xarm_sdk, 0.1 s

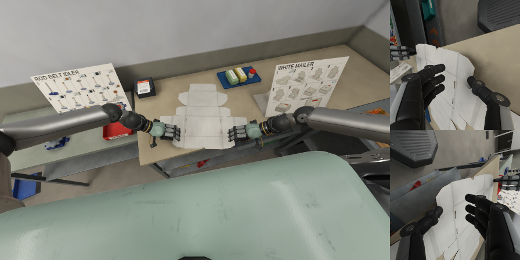R 362 -269 63, 14 69 -71, 15 70 70, 44, tips 0 -34 145, 23 28 146, 0 28 146, -23 28 146. L 427 41 63, -14 -68 -72, 14 71 -69, 44, tips 0 34 145, 23 -28 146, 0 -28 146, -23 -28 146. Base. Head -11 62. Camera 117 -13 697, 46 -9 -88, -18 -98 0
right.set_servo_cartesian([362.4, -269.4, 62.5, 135.5, -0.3, 167.8])
right.set_gripper_position(296)
right.move_thumb(0.0, -33.6, 145.3)
right.move_index(23.0, 28.1, 146.3)
right.move_middle(0.0, 28.1, 146.3)
right.move_ring(-23.0, 28.1, 146.3)
left.set_servo_cartesian([426.8, 41.1, 63.0, -136.2, -0.1, 168.8])
left.set_gripper_position(294)
left.move_thumb(0.0, 33.7, 145.3)
left.move_index(23.0, -27.6, 146.4)
left.move_middle(0.0, -27.5, 146.4)
left.move_ring(-23.0, -27.5, 146.4)
base.move(0.0, 0.0, 0.0)
head.move(-10.6, 61.9)

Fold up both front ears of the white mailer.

right.set_servo_cartesian([365.6, -251.4, 76.2, 140.7, -0.3, 168.3])
right.set_gripper_position(195)
right.move_thumb(0.0, -28.5, 144.2)
right.move_index(23.0, 28.3, 146.3)
right.move_middle(0.0, 28.3, 146.3)
right.move_ring(-23.0, 28.3, 146.3)
left.set_servo_cartesian([422.4, 22.9, 77.8, -141.4, 0.1, 168.4])
left.set_gripper_position(193)
left.move_thumb(0.0, 27.5, 144.7)
left.move_index(23.0, -28.4, 147.1)
left.move_middle(0.0, -28.4, 147.1)
left.move_ring(-23.0, -28.4, 147.1)
base.move(0.0, -0.1, 0.0)
